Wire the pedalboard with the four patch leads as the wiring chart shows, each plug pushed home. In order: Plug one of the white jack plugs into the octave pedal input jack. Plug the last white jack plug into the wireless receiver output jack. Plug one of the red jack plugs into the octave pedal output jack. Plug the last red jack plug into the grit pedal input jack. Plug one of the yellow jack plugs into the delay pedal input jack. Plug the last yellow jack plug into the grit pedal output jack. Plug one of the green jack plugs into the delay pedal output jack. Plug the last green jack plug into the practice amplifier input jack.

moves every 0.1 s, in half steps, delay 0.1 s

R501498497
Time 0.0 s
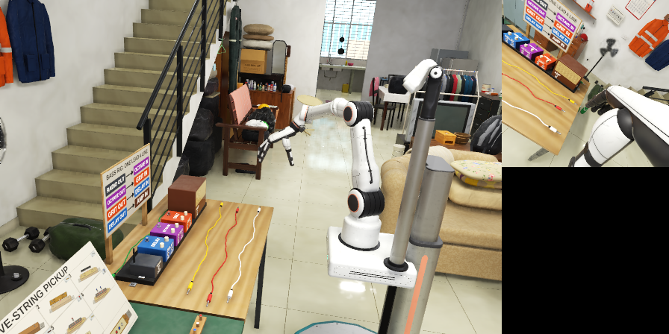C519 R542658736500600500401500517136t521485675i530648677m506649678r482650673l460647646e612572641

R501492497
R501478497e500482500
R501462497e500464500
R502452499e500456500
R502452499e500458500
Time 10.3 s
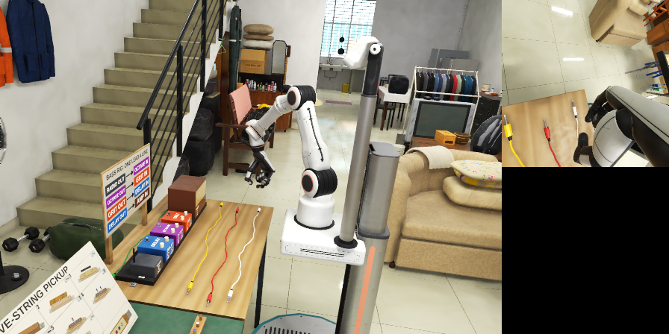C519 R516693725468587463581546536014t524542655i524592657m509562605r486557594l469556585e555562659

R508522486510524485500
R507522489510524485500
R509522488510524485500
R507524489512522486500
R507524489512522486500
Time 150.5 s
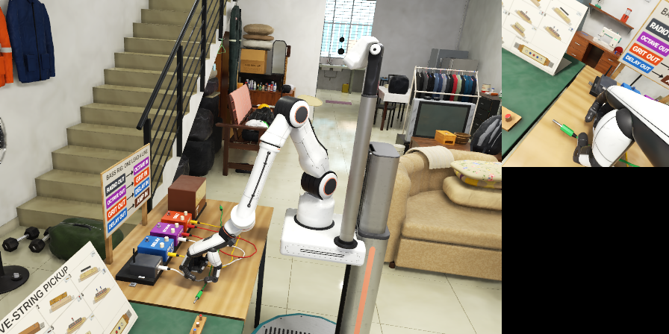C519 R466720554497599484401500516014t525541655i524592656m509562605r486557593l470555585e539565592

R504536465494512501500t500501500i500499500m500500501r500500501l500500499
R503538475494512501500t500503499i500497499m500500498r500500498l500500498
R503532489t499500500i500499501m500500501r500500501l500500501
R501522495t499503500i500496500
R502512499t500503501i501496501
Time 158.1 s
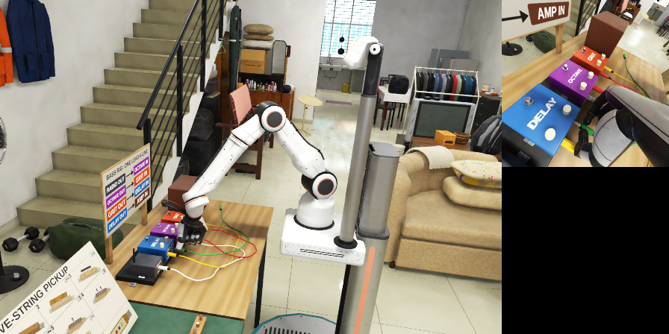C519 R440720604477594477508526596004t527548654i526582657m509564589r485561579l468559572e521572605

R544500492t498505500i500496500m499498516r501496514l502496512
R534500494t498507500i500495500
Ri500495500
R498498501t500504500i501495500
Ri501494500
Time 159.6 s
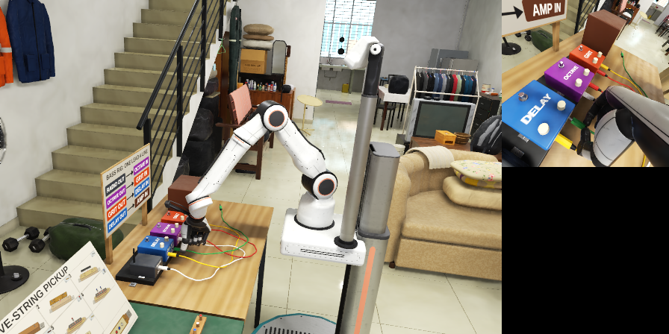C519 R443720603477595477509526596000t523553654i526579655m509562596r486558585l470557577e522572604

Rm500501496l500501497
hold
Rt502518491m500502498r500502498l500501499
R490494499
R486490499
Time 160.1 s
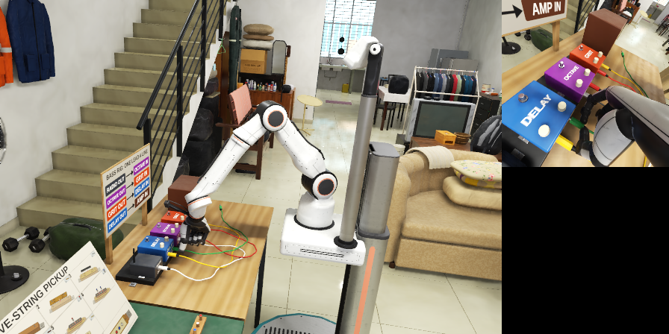C519 R443720603477594476509526596000t526552654i535579657m509563590r486559580l469559573e522572604

R485490498m500500499r499502499
R486492497
R490494495
R490496495
R491498496
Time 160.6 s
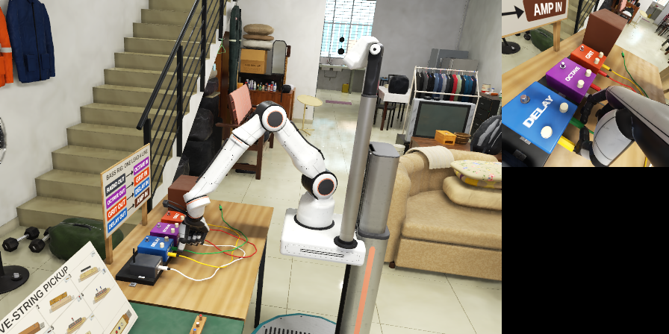C519 R442720603478595476510526596000t526553654i535579657m509564589r485561579l469559572e521572604

R492498498
R491496501
R492494502
R491492501
R492490498
R493490497
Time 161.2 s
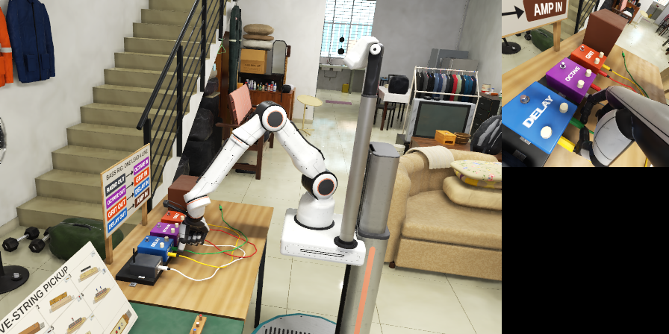C519 R442720603478595476509526596000t525553654i535579657m509564589r485561579l469559572e521572605

R500494496
R504498495
R505498497
R503496498
R499496498
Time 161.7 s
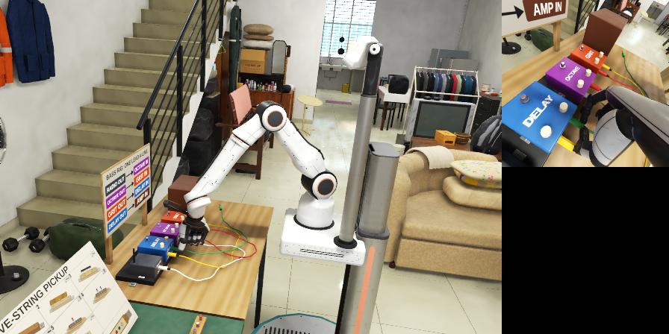C519 R442720603477594476509527596000t526553654i535579657m509564589r485561579l469559572e522572604

R496496498t501517492i494484490m500500501r500500501
Rt500510496i493490494m500499506r500500504l501498503
R499496498t499500499i493500498m500501510r501495507l502497510
R504498500t500496500i496504499m500499514r500497512l501498507
R506500499t501496500i498505500m500499511l500499504
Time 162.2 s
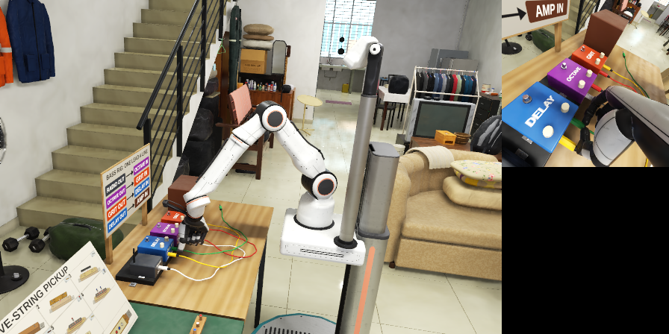C519 R441720603477594476508526596000t524553654i528580657m509563595r486559584l470557577e522572604

Rt500496501i498504501r500500506l500500502
Rt500499500i499501500l500500502
R504498502l500500502
Rt500501500i500499500l500500502
R503494501t500495500i499504500
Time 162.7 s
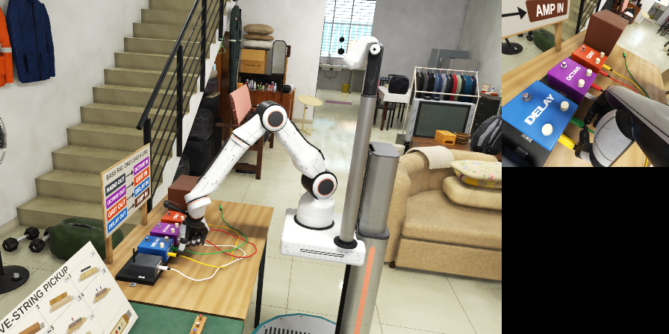C519 R442720603477594476508526596003t524549654i526585656m509562606r486557594l469556583e522572604

R503490501t500493500i499507500l501499501
R507482503l501499501
R516468507
R531454516500504500500
R548446534502510499500
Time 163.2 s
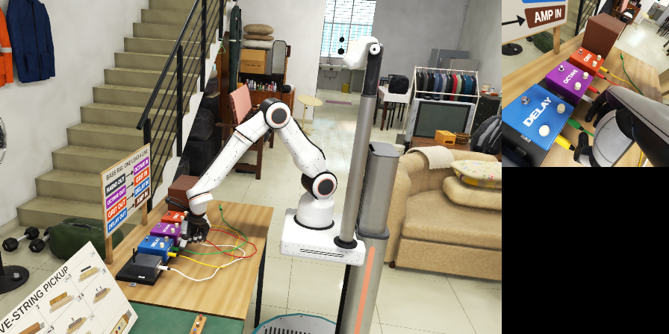C519 R444715603477594476508526596013t524542654i525591657m509562606r486557594l470555585e525569605

R557448552502518496500
R558458568502528496500
R551472577504534495500
R548482583505538492500
R542488585505538492500
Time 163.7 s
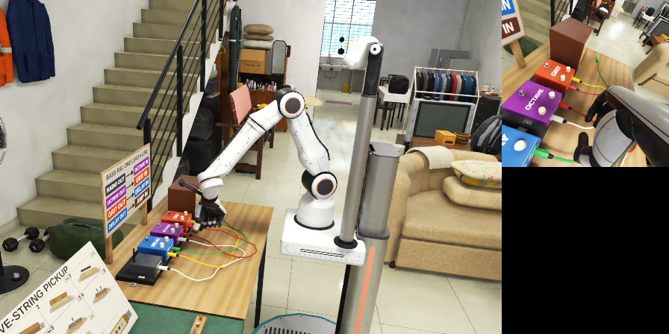C519 R458704620475595484531524592014t524542654i525591657m509562606r486557594l470555585e537560612

R539492588505538492500
R538496587506538494500
R538498587506538494500
R539500588508538493500
R539502588508538493500
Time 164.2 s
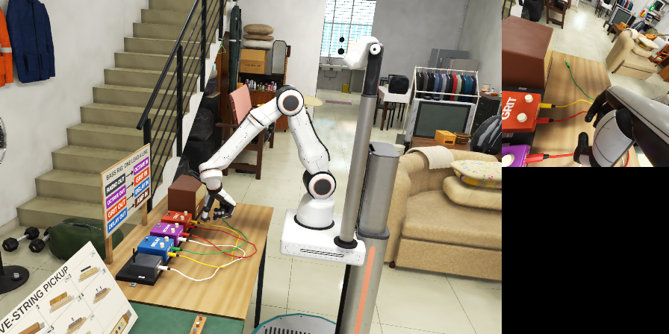C519 R469702644477597496562518576013t524542654i525592657m509562606r486557594l470555585e538559619

R538504587506540494500
R540506586506540494500
R543508586508538493500
R545508585508538493500
R544510584506538494500
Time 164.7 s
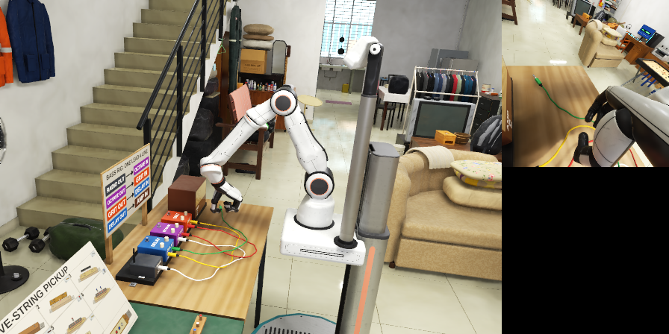C519 R480704668483598508586511550013t524542654i525592657m509562606r486557594l470555585e535562628

R544512584506538494500
R543516582506538494500
R544518584508538493500
R543522582508536493500
R541526580506536494500
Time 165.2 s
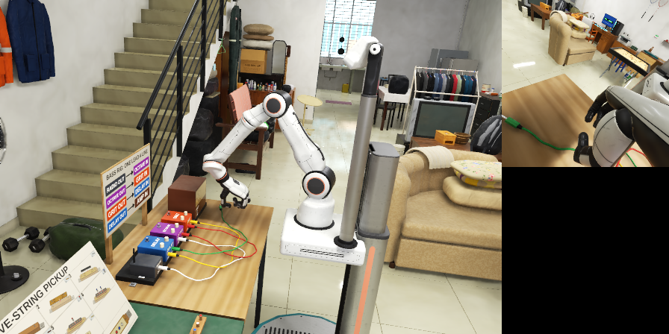C519 R493708691493598516599505517013t524542654i525592657m509562606r486557594l470555585e530567640

R538532575506532494500
R531536563504524495500
R523538549503516498500
R514532534
R507522519503502501500
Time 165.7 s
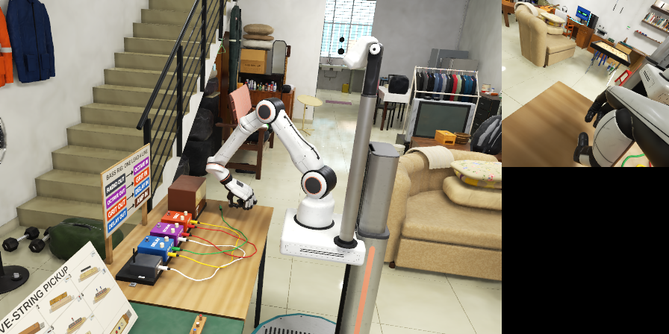C519 R501717709501598519600500493013t524542654i525592657m509562606r486557594l470555585e524576655

hold
R503500501
hold
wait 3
R502500496
hold
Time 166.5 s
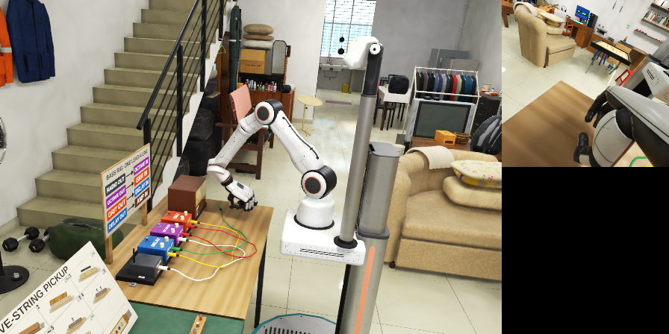C519 R502720710501598520600501493013t524542654i525592657m509562606r486557594l470555585e523579657

R501498497
hold
hold
R486502508504492500500
R470504520507480500500
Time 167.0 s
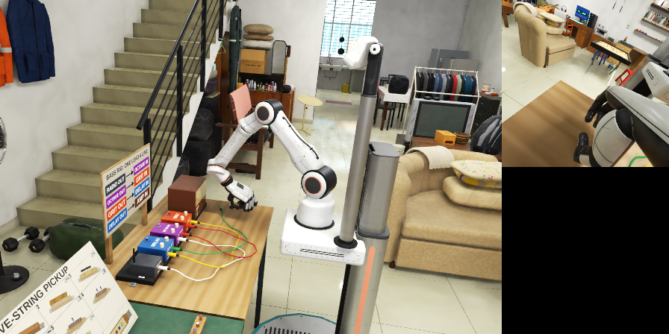C519 R501720710501598521600501493013t524542654i525592657m509562606r486557594l470555585e523578657

R460504527510472501500
R455504530511468503500
R455506530513466502500
R455508530513466502500
R453512531514466503500
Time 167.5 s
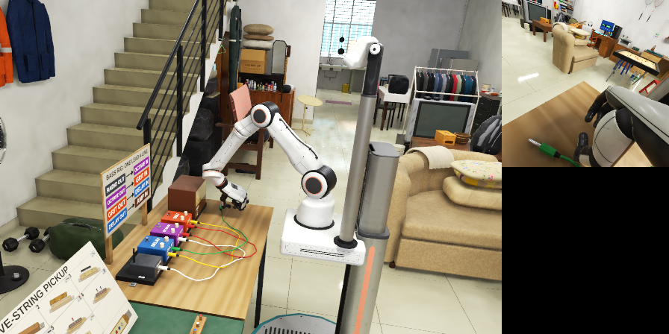C519 R489722718493596529598500522013t524542654i525592657m509562606r486557594l470555585e519581655

R451514532514468503500
R451520532509478504500
R451524532505486501500
R463528525
R484526512501500502500i500499500
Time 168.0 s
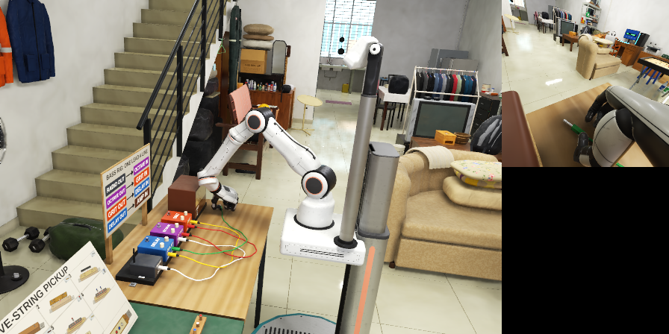C519 R475727728486593533591499542013t524542654i525592657m509562606r486557594l470555585e514588656

R504514507498506501500
R519504505493512500500t500501501
R534504505489518497500t500501501
R541504506485522495500t500503500i500499500m500500498r500500498l500500499
R543504505484524496500t500505499i500496499m500499495r500500496l501500496
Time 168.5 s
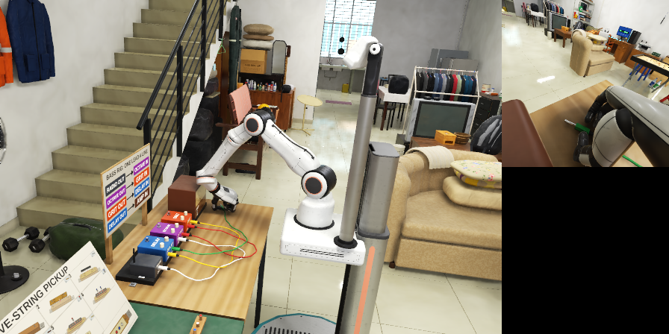C519 R478730729490595529595500532012t525543654i525589656m509562606r486557594l470555585e512592659

R538504505486522497500t500506498i501495498r500500496l501501496
R531502505489516497500t500504499m500500495r500500496l501501496
R522502501493510497500t500501500i500500501m500500495r500500496l501501496
R513500499496506498500t499499501i499502501r500500496
R506500499t499494503i499505503m500500503r500500503l499500504
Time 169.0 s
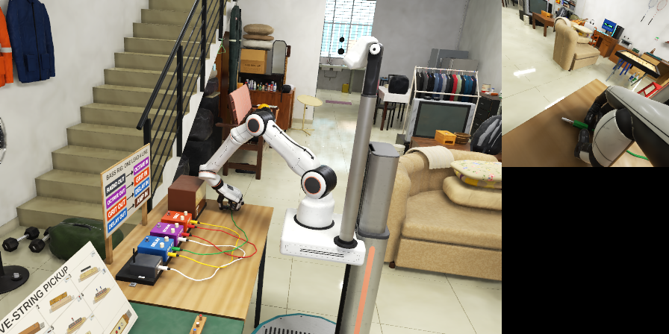C519 R486730730496598521598500518004t526548652i526585654m509561597r486557587l470557578e515593665

Ri499506502r500499505l499501505
Rt499494503i499506502r500500504l499501504
Rt499494503i499505502m500500503r500500503l500500502
Rm500500503
R503504501500496500500i499503502m500500503r499501502l501499501
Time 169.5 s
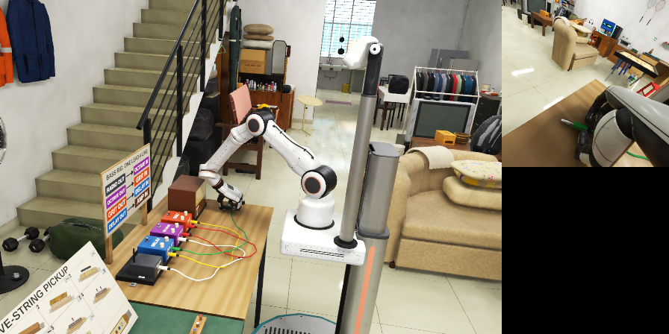C519 R486730730497598521599500517009t525545654i525590656m509561602r486556592l469557583e515593665

R502504503500490500500t499495503i499503502m500501503l501499501
R501504506500486500500r500501501
R501506509500486500500t500498503i500502502
R501506509500488500500t501504501i501496501
R501504509500492500500t501505500i500495500
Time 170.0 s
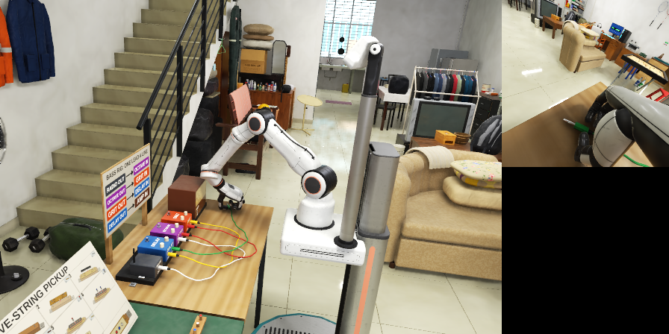C519 R486730732494598520596500527012t523543655i525591657m509562606r486557594l470556585e516592664

R502506508i500494500
Ri500495500
Ri501495500
R502504499t500501500i500495500
Rt500503501i500496501
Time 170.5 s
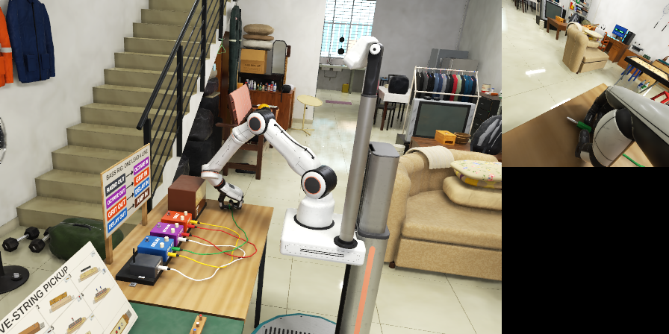C519 R486730733494598520596500529003t524549654i526583656m509562606r486557594l470556585e516592665

Rt501500500i500499500m499500500
Rt501503499i501496498m500500496r500500497l500500497
R503496498t502509496i502491495m500499495r500500496l501500496
R503484498t503515493i503486492r500500496
R502466492500494500500t502516493i502486492m500500495r500500496l501501496
